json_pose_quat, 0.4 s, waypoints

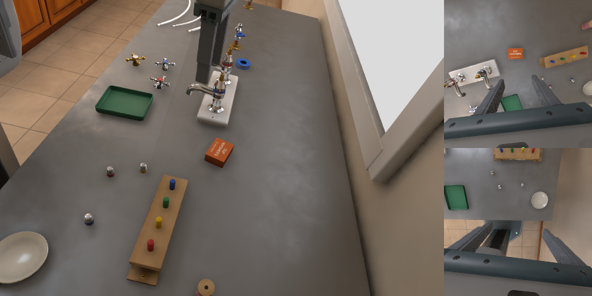R 323 -163 288, 0 0 -100, 0 -100 0, 128. L 584 109 240, 0 1 -100, 0 -100 -1, 70. Camera 709 -411 553, -8 71 -70, 94 28 17
{"right": {"position": [0.323, -0.163, 0.288], "rotation": [0.000, -1.000, 0.000, 0.002], "gripper": 0.128}, "left": {"position": [0.584, 0.109, 0.240], "rotation": [0.003, -1.000, -0.001, -0.001], "gripper": 0.070}}

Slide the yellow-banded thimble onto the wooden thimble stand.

{"right": {"position": [0.323, -0.164, 0.288], "rotation": [0.000, -1.000, 0.000, 0.001]}, "left": {"position": [0.512, 0.010, 0.122], "rotation": [-0.001, -1.000, -0.001, 0.001], "gripper": 0.040}}
